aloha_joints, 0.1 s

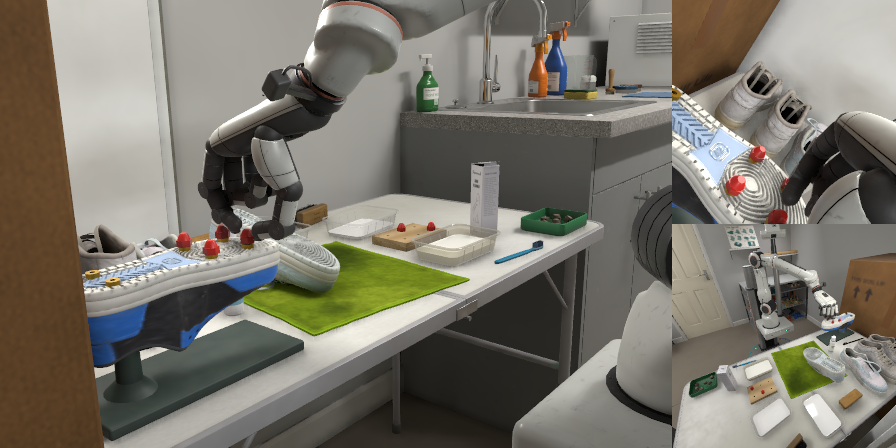R joints -40 -11 123 -51 43 48, 498 268 863, 11 0 -99, 99 11 11, 9, tips 24 45 155, 25 88 157, 9 61 100, -14 57 88, -31 56 81. Torso joints 282. Base. Camera -112 767 1072, 66 -71 -24, -74 -67 -3
[-0.693, -0.197, 2.155, -0.897, 0.750, 0.842, 0.06, 0.024, 0.045, 0.155, 0.025, 0.088, 0.157, 0.009, 0.061, 0.100, -0.014, 0.057, 0.088, -0.031, 0.056, 0.081, 0.282, 0.000, 0.000, 0.000]

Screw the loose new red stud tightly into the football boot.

[-0.601, -0.233, 2.189, -0.594, 0.564, 0.477, 0.06, 0.024, 0.045, 0.155, 0.024, 0.088, 0.157, 0.009, 0.061, 0.102, -0.014, 0.057, 0.091, -0.030, 0.056, 0.083, 0.282, 0.000, 0.000, 0.000]
